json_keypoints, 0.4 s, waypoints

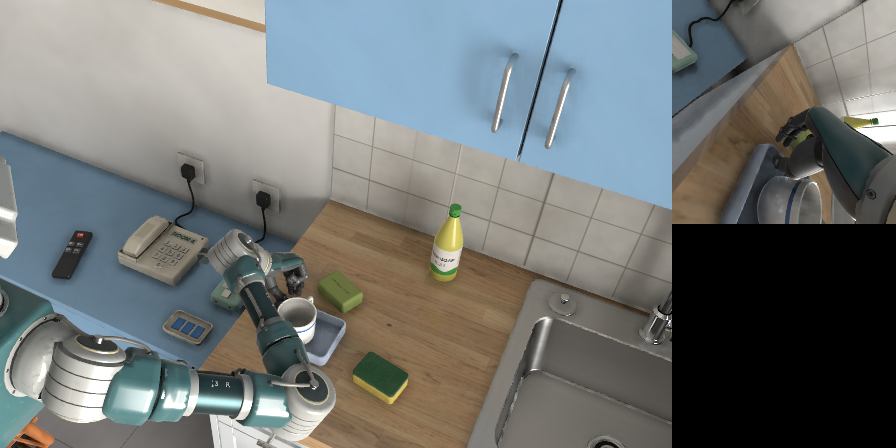R 555 -221 950, -1 -40 -92, 100 -1 -1, 18, tips 15 30 124, 24 63 125, 6 63 125, -10 40 66, -22 39 59. Camera -319 -710 2096, 67 30 -68, 44 -90 4
{"arm": {"points": [556.4, -173.3, 1060.2, 536.3, -220.9, 950.3, 574.3, -221.2, 950.0], "thumb": [14.9, 30.1, 124.2], "index": [23.7, 63.1, 125.3], "middle": [6.0, 63.1, 125.5], "ring": [-9.9, 40.4, 65.7], "little": [-21.6, 39.4, 59.5]}}

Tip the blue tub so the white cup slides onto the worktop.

{"arm": {"points": [556.4, -177.1, 1039.4, 544.2, -223.6, 928.8, 568.6, -223.8, 928.8], "thumb": [15.0, 37.1, 124.3], "index": [23.7, 55.4, 125.4], "middle": [6.0, 54.4, 125.6], "ring": [-10.0, 39.8, 65.9], "little": [-20.6, 39.0, 59.5]}}
